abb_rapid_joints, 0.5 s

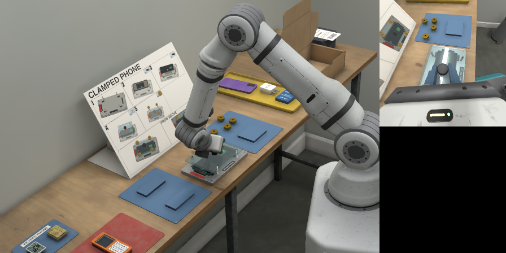R joints 8 44 117 -72 48 -27, 497 -225 62, -10 -70 -70, -99 13 0, 27. Torso joints 541. Base. Camera 68 1346 1175, 26 -81 -53, -96 -26 -7
MoveAbsJ [8.5,43.7,116.7,-72.1,48.3,-27.0], vmax, fine, tool0;
g_MoveTo 26.8;
Set_torso [541.3];
Set_base [0.0,0.0,0.0];

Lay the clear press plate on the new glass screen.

MoveAbsJ [8.5,44.9,116.4,-72.9,48.1,-25.9], vmax, fine, tool0;
g_MoveTo 17.0;
Set_base [0.1,0.0,0.0];
